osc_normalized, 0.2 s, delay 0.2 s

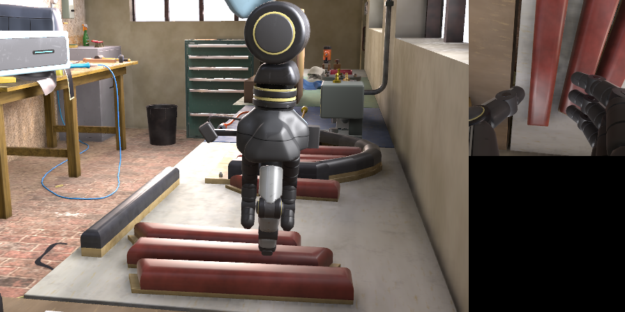R 724 -50 102, -5 1 -100, -34 94 3, 69, tips 0 -47 176, 30 45 178, 0 45 178, -30 45 178. Camera 1007 -845 394, -38 90 -22, 92 39 0

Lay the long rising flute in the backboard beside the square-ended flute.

[0.003, -0.005, 0.000, 0.003, -0.006, -0.008, 0.10, 0.000, 0.000, 0.000, 0.000, 0.000, 0.000, 0.000, 0.000, 0.000, 0.000, 0.000, 0.000]
